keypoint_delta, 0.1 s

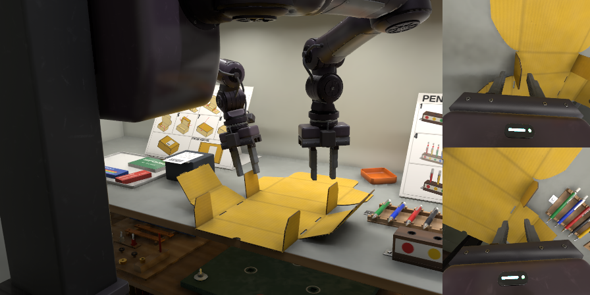R 228 345 1051, 0 100 -1, 100 0 5, 34. L 58 392 1253, 19 96 -21, 78 -28 -55, 46. Base. Camera 1264, -1 25 97, 100 5 0

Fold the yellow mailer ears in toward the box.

R500499500500501495498501507 L501520499500499500500499500 B500500500
